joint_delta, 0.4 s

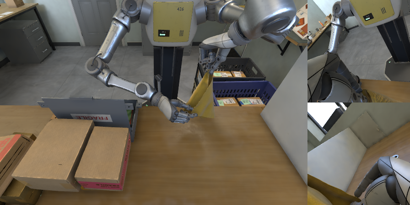R joints 43 36 -63 100 6 -12 131, 649 75 200, -7 97 -24, 100 7 0, 3, tips 16 36 134, 17 65 135, 7 47 81, -11 43 72. L joints 83 41 -43 79 125 -109 -69, 616 107 383, 0 0 -100, 75 66 0, 0, tips 17 -44 135, 18 -56 136, 7 -48 68, -11 -46 60. Torso joints 697. Base. Camera 1099 -71 682, -72 -3 -69, -3 100 -1

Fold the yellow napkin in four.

R500500500500500500500497t501506500i501495500m500499500r500500500 L500500500500500500500501t502481493i503516494m500500500r500501501 B500500500
